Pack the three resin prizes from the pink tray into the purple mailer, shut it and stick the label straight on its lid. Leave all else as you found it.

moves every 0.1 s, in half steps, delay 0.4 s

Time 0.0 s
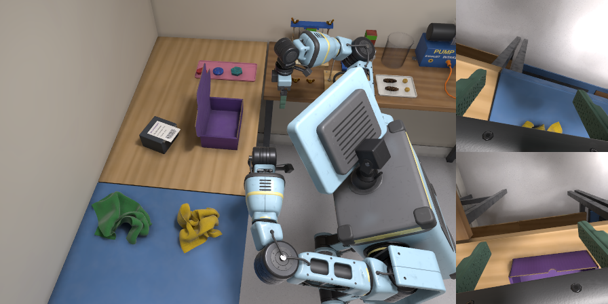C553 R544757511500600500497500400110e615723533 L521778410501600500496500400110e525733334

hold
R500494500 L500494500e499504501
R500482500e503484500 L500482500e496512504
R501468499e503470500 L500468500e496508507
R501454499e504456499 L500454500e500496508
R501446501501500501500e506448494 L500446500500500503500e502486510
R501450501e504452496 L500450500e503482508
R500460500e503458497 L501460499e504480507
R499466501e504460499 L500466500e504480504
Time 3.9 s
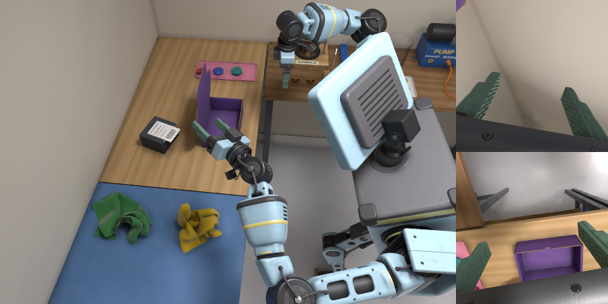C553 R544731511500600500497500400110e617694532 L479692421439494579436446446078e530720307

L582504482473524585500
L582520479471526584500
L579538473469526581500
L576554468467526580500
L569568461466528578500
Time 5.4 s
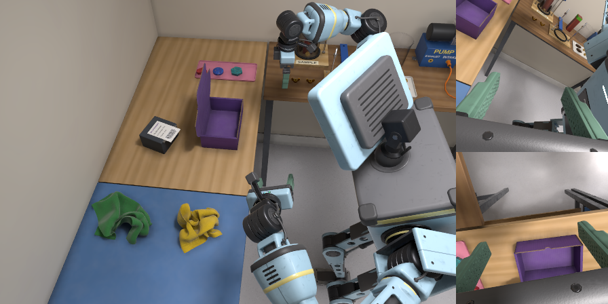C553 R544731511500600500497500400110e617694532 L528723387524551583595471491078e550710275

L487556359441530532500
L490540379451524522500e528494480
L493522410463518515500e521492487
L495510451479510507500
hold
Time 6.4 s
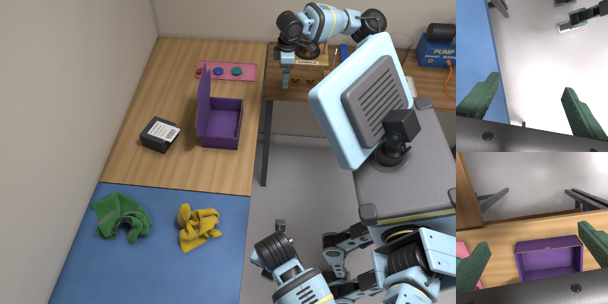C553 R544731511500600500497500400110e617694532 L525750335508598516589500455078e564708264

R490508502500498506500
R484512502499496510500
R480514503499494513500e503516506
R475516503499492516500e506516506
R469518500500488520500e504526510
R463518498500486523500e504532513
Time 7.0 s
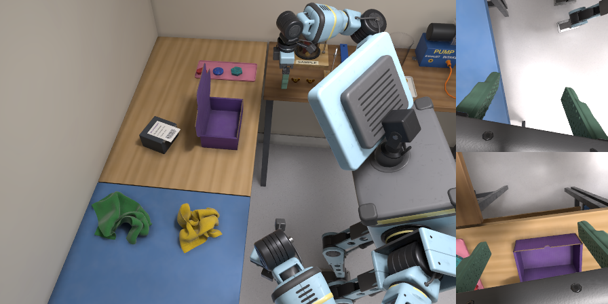C553 R543732511497600500498500400110e617695532 L525750335508599515589500455078e564707264

R459520496499486527500e503534511 L500500500
R452518492500482531500e503538511
R446516487502480533500e499542513
R440512481503478537500e493548513
R436506474503474540500e492548511
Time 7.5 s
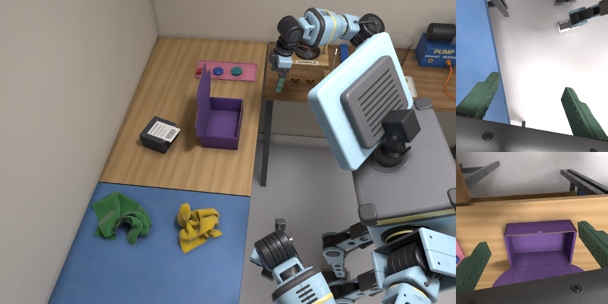C553 R536736511481598498507499400110e617701535 L525750335508599515589500455078e564708264

R433500466505470544500
R430488457506470548500
R429476447508468552500e482552507
R431466442511468555500e476550505
R434452436515468559500e475546503
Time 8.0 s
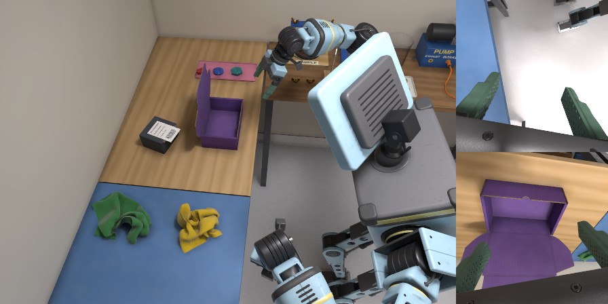C553 R521740507451587492527506404110e616713538 L525750335508599515589500455078e564708264

R441440431516468563500e469538500
R451428433518470565500e472530498
R462424438519474563500e476528499
R475420442522476563500e476520496
R487426448525480560500e479514496
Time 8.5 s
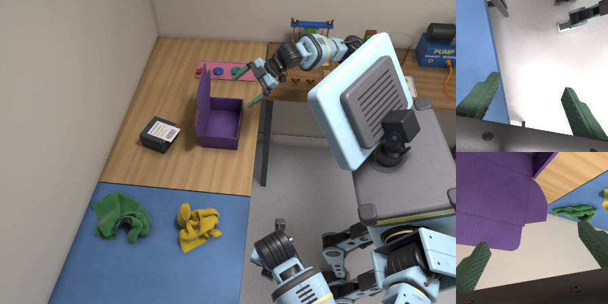C553 R502733492419555479544533417110e610727539 L525750335508599515589500455078e564708264

R495428451526480559500e483508497
R504434453528482558500e482508496
R512440453530482558500e487506499
R521452450532480553500e486506497
R526462447535480553500e486504497
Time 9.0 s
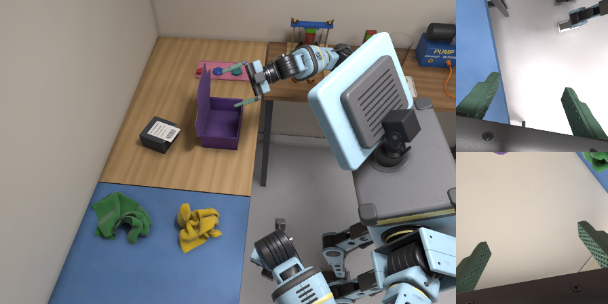C553 R493712476407507463530573438110e603735538 L525750335508599515589500455078e564707264

R532478444537480550500
R537490439540478548500
R543504436543476545500
R547518434547474546500e484500496
R550532434550472546500e480504495
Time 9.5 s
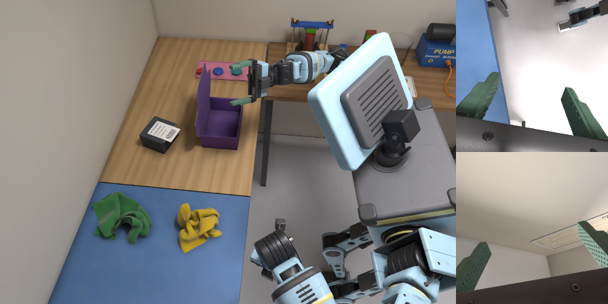C553 R497697462421474444494594466110e598736537 L525750335508599515589500455078e564708264

R550548434554470545500
R553560437557468544500
R553570446559466546500
R552578455561464546500
R546580470560464544500e474486492
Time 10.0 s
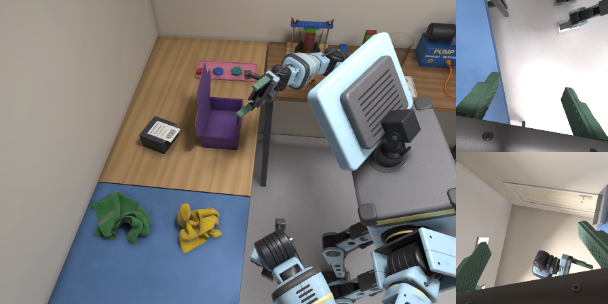C553 R510700444450475417455589500110e594736536 L525750335508599515589500455078e564708264

R541578481557462542500e470482490
R537574494556462537500e469482489
R531572502553462535500e469482489
R526564514551464533500e474478489
R519560524551464530500e474476489
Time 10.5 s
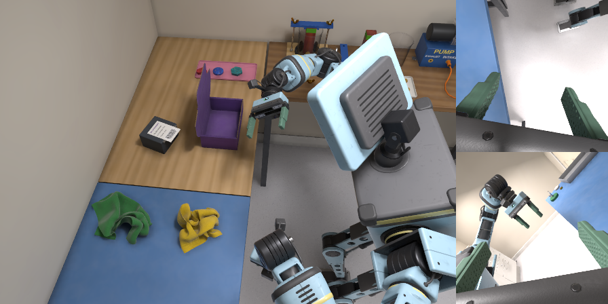C553 R524719431484512402418554521110e587735534 L525750335508599515589500455078e564708264

R512552531547466526500e473478488
R508548535546468522500e477476489
R503538540544470521500e481472490
R499530544541474518500e484472490
R498528545538476515500e481478488
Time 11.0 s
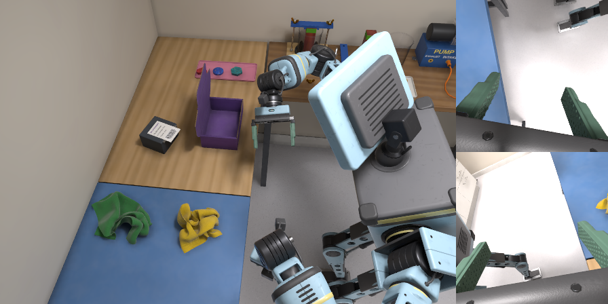C553 R531738433504557418401515505110e580729532 L525750335508599515589500455078e564707264

R496516544536478512500e484482490
R495512542534482511500e487480490
R493508538530484510500e489480492
R495506534527486507500e490484493
R496504533523488505500e493488493
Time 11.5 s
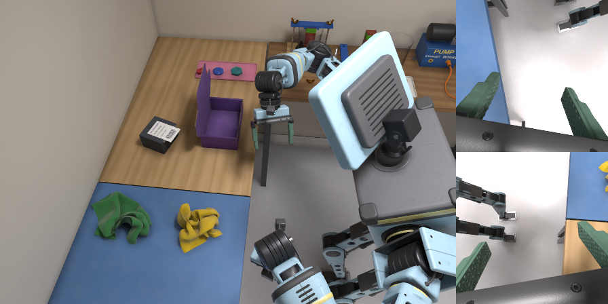C553 R532748444509585449402499480110e574723529 L525750335508599515589500455078e564707264

R496496527518490504500e496484496
R496502521514494503500e496488496
R496500516511496503500
R499498510507496501500
hold
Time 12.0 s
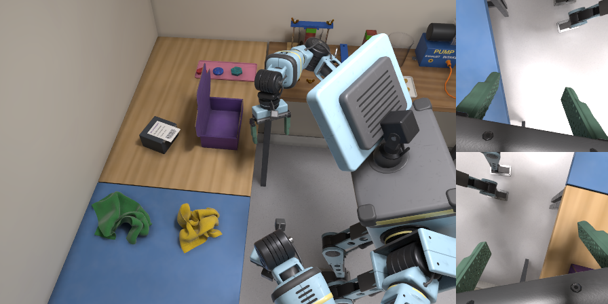C553 R530750454507596475406498465110e572718527 L525750335508599515589500455078e564708264

hold
hold
B501499500
B502495500
R499500501 B505490500
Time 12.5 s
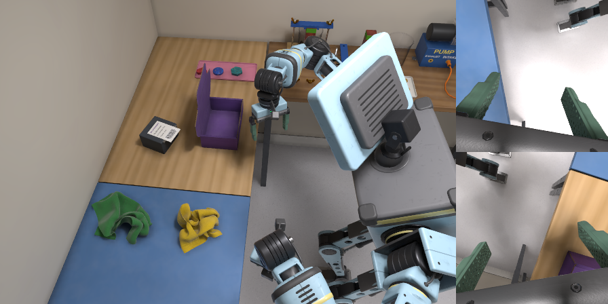C553 R530751458507598484408500461110e571716526 L525750335508599515589500455078e564708264

B508485500
B510481499
B512476499
B515473499
B516470500
L499500501 B517467499
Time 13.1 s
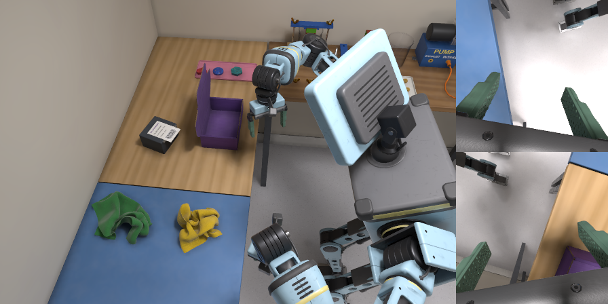C553 R528750463507598484408500461110e569716530 L523750340508599515589500455078e562708268

B518465499
B519464499
B519464499
B519464499
B518465499
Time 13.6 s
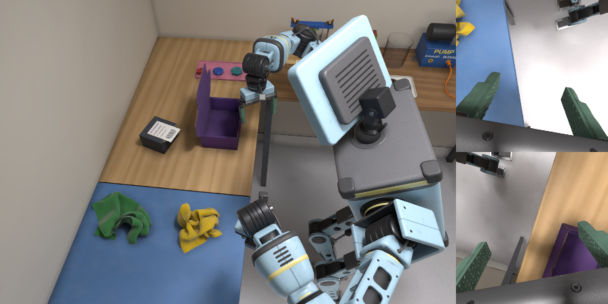C553 R520750480507598484408500461110e562716546 L515750357508599515589500454078e554708284

B517467500
B516470500
B515473499
B513476499
B510481499
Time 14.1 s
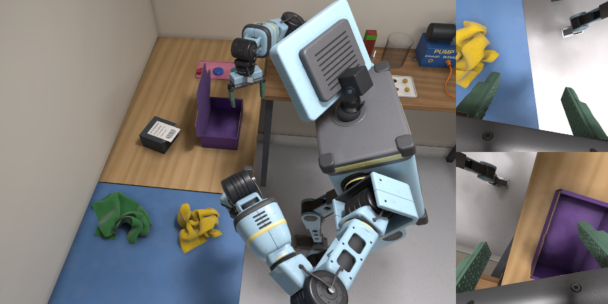C553 R510751501507598484408500462110e553716566 L505750378508599515589500454078e544708304

B507485500
B505490500
B503495500
hold
hold
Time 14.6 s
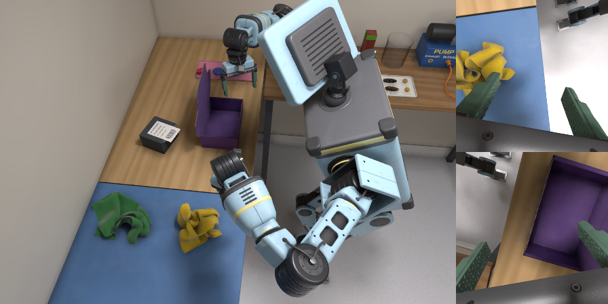C553 R504751515507598483408500462110e546716581 L498750392508599515589499454078e537708319

hold
hold
hold
R499504516500502500468
R499510535500504500500
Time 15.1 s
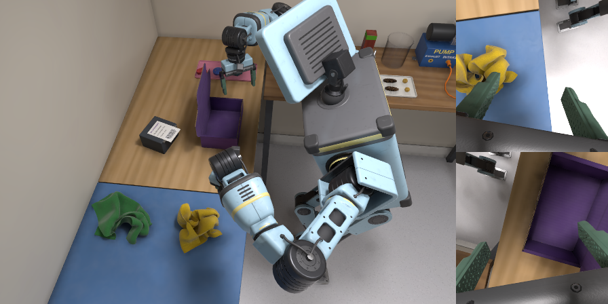C553 R503750516507598484408500462110e545716584 L497750394508599515589500454078e535708322

R498518562500508500500
R497522583501510501500
R497526595501512501500
R497528600500512500500
R497530600501514499500
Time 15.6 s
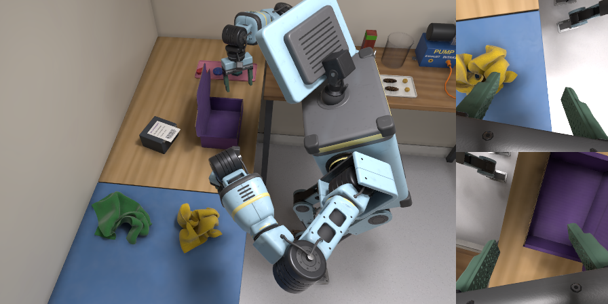C553 R503752522506598484407500464079e548717586 L497750394508599515589500454078e535708322

R497530598501516501500
R497534595499516501500
R497536595497518500500
R497538595497522500500
R496540593497522500500
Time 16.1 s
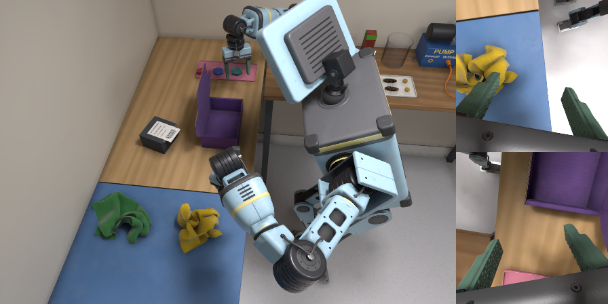C553 R502760548504598483403500476078e563724593 L497750394508599515589500454078e535708322

R496544591494524500500
R496546591493526502500
R497546589493526502500
R497546589493528499500
R495546585493528499500
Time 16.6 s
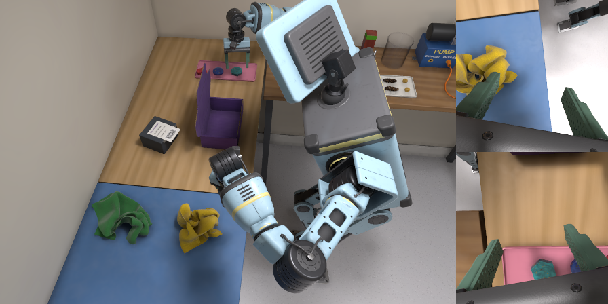C553 R501770574500598479400499495078e575727596 L497750394508599515589500454078e535708322

R494544578493524502500
R497534564496520501500
R499520541497514500500
R499510518
hold
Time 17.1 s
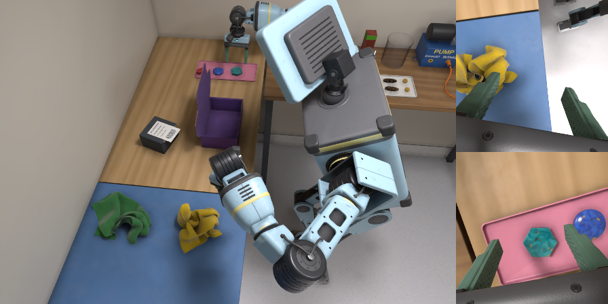C553 R499783598494596472402500520078e578729596 L497750394508599515589500454078e535708322

hold
hold
R500502500500496500497
R500506497500490500500
R501512496500480500500
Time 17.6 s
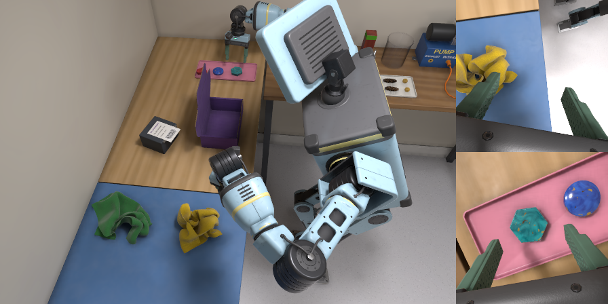C553 R499787606492595470404500528078e576731596 L497750394508599515589500454078e535708322

R501518496500474500500
R501520496500470500500
R500520494500470500500
R500520494500470500500
R501520496500472500500
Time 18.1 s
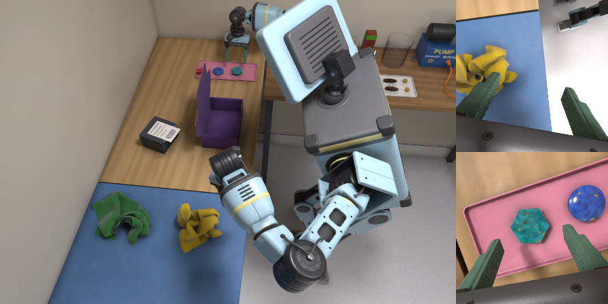C553 R499789605494595470402500518075e575731596 L497750394508599515589500454078e535708322

R501524493500478500500
R501528493500484500500
R501528493
R501524493
R500514494
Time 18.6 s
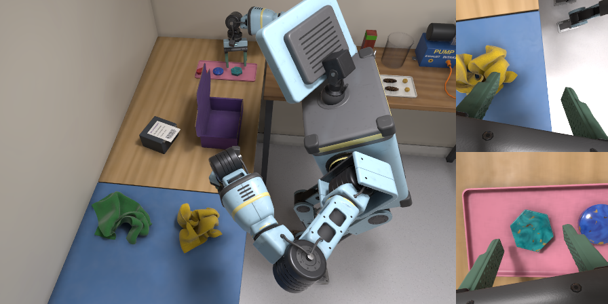C553 R499794604503595469400500491075e570733595 L497750394508599515589500454078e535708322

R500504497
hold
R501500501500500500469
hold
R500500500
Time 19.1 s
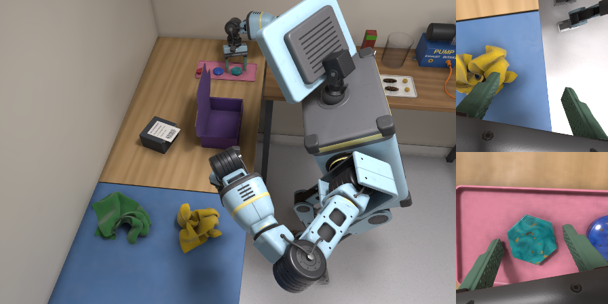C553 R499800602504595469401500486075e569734595 L497750394508599515589500454078e535708322

hold
hold
hold
hold
hold
R500482492 L496498516506498497460
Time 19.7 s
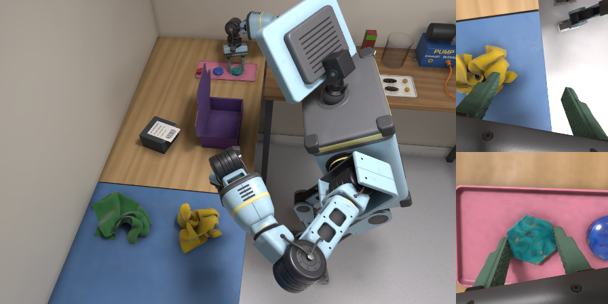C553 R499800602504595469401500486053e569734595 L497750394508599515589500454078e535708322

R500464480 L492496537513496496460
R497442463500502500500 L485494561521494495460
R495428445497506500500 L480492581527492493471
R492430425494514500500 L479490591531492491500e465500530
R489438411493520499500 L477490598535490490500
R485450404492524500500 L477488598535490490500
R483460397492524500500 L477488598535490490500
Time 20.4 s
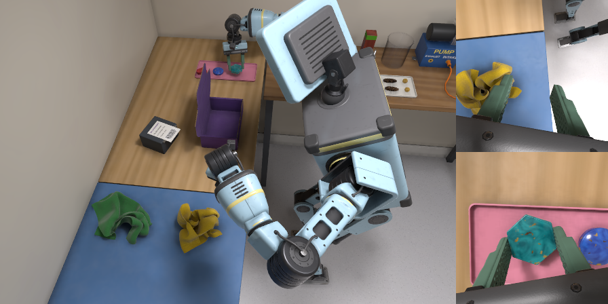C553 R499790596504595470401500487053e571732595 L495749404511596527590502457041e532708324

R484468396494522500500 L476488596534490491500e465518536
R484476393496518501500 L474486598535490490500e467520534
R484484393497512500500 L476486596535490490500e465522539
R486492394e465492493 L474484595534490491500
R487502393500502500500e453494488 L470484594534490491500
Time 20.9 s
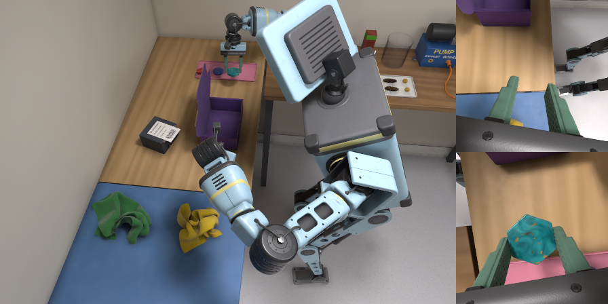C553 R496776571498593464400500506053e574730596 L489746430516581556594505467034e521711333

R486504394503500500500 L467482591535490490500
R486508394503498500500 L457480587535490490500
R486506394503498500500 L445478583534490491500
R489504394503498500500 L435474573532490492500
R487504393503498500500e423498461 L433474563531490491500
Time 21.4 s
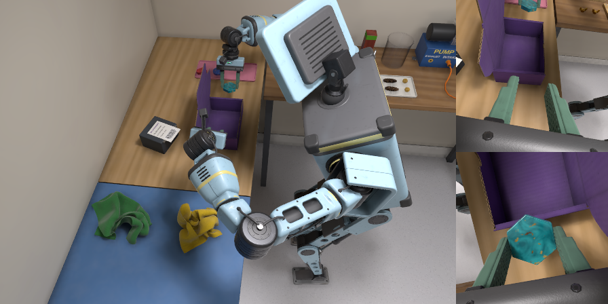C553 R492774541495593464401500514053e566729594 L481742457516558580597504477034e512717345

R487506396503498500500e423494456 L444478546524492493500
R487504404504498501500 L461486529515494496500
R492502425503500500500 L479490513
R495504451
R498502476500500500500
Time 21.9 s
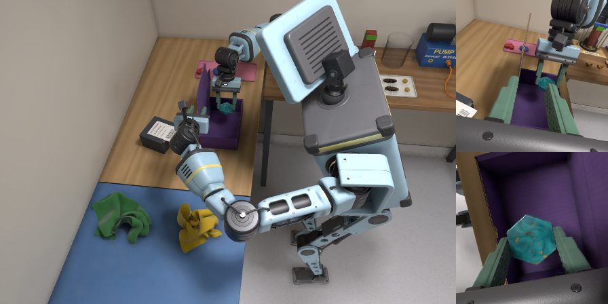C553 R489775512496595468401500512053e546730586 L465736477513531594599500486034e503729361

R498500493
hold
hold
R500516500
R497538497
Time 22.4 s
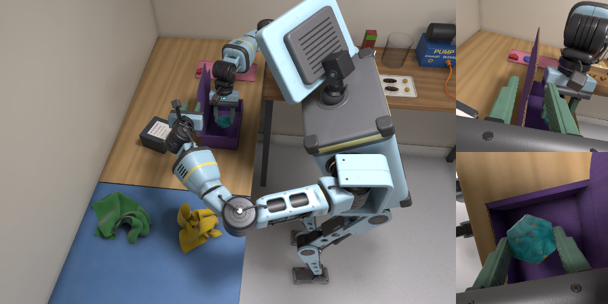C553 R487776497496595470401500512053e533730576 L461734480511526596599500488034e501732366

R494566494
R491582494
R496580496
R499564499e500520497
R500544500
R500528500500500500516
